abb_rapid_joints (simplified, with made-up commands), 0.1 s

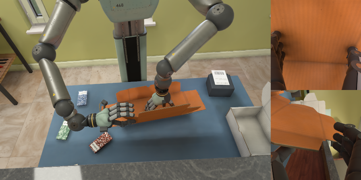R joints 49 39 -70 65 -26 61 39, 607 -85 189, 7 100 3, 0 -3 100, 69, tips 0 -45 144, 23 43 146, 0 43 146, -23 43 146. L joints 85 17 -119 91 -59 -5 75, 487 77 17, 0 -1 -100, -2 100 -1, 126, tips 0 76 145, 23 -73 147, 0 -74 147, -23 -74 147. Torso joints 803. Base. Camera 1023 -93 858, -64 5 -77, 15 99 -6
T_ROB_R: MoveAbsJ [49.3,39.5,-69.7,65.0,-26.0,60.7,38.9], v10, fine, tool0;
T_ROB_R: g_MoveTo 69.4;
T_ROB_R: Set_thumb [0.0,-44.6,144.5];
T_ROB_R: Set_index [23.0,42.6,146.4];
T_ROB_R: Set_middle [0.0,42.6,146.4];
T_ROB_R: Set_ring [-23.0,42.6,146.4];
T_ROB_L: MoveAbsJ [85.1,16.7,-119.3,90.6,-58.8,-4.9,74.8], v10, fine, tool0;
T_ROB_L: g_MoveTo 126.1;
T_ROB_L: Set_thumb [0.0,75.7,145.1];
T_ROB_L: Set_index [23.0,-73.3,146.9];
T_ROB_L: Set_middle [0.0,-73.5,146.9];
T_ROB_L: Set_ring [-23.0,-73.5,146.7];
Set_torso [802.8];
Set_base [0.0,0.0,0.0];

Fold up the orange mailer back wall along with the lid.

T_ROB_R: MoveAbsJ [50.6,41.8,-71.7,68.7,-28.4,64.2,38.1], v300, fine, tool0;
T_ROB_R: g_MoveTo 66.3;
T_ROB_R: Set_thumb [0.0,-40.8,144.5];
T_ROB_L: MoveAbsJ [83.4,15.9,-120.5,88.8,-57.3,-5.5,73.0], v80, fine, tool0;
T_ROB_L: g_MoveTo 116.4;
T_ROB_L: Set_thumb [0.0,57.4,151.0];
T_ROB_L: Set_index [23.0,-63.5,150.9];
T_ROB_L: Set_middle [0.0,-69.5,147.9];
T_ROB_L: Set_ring [-23.0,-71.5,147.7];
Set_torso [801.4];
